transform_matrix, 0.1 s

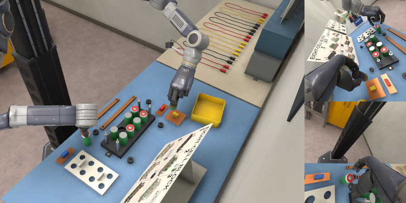R 325 -155 96, 0 0 -100, -81 59 0, 42, tips 15 18 124, 24 75 125, 6 76 126, -10 40 67, -22 39 59. L 550 144 163, 0 0 -100, -11 99 0, 24, tips 15 -28 124, 24 -66 125, 6 -67 126, -10 -43 56, -22 -41 51. Base. Camera 830 -519 889, -34 59 -73, 83 55 5
right matrix: -0.588 -0.809 -0.003 0.325 -0.809 0.588 0.000 -0.155 0.001 0.003 -1.000 0.096; gripper: 0.042; thumb: 0.015 0.018 0.124; index: 0.024 0.075 0.125; middle: 0.006 0.076 0.126; ring: -0.010 0.040 0.067; little: -0.022 0.039 0.059
left matrix: -0.994 -0.108 -0.001 0.550 -0.108 0.994 -0.002 0.144 0.001 -0.002 -1.000 0.163; gripper: 0.024; thumb: 0.015 -0.028 0.124; index: 0.024 -0.066 0.125; middle: 0.006 -0.067 0.126; ring: -0.010 -0.043 0.056; little: -0.022 -0.041 0.051
base: 0.000 0.000 0.000

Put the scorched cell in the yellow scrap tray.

right matrix: -0.588 -0.809 -0.002 0.324 -0.809 0.588 -0.001 -0.154 0.002 0.001 -1.000 0.095; middle: 0.006 0.075 0.125; little: -0.021 0.039 0.059
left matrix: -0.916 -0.402 -0.001 0.589 -0.402 0.916 -0.003 0.193 0.002 -0.002 -1.000 0.161; gripper: 0.009; thumb: 0.018 -0.049 0.117; index: 0.022 -0.055 0.122; middle: 0.006 -0.057 0.122; ring: -0.010 -0.044 0.055; little: -0.021 -0.041 0.051
